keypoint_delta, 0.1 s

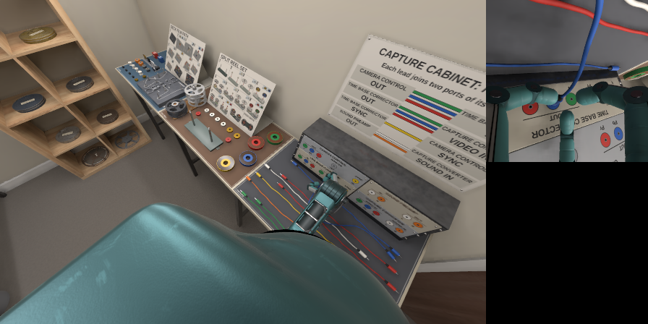R 346 690 341, 14 66 74, -57 -56 61, 25, tips 0 -21 137, 18 11 137, -18 10 136. Base. Camera 1614, 0 84 55, 100 0 0

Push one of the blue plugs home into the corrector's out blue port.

R490489480502502497498496502t500500500i501500500m499500500 B500500500
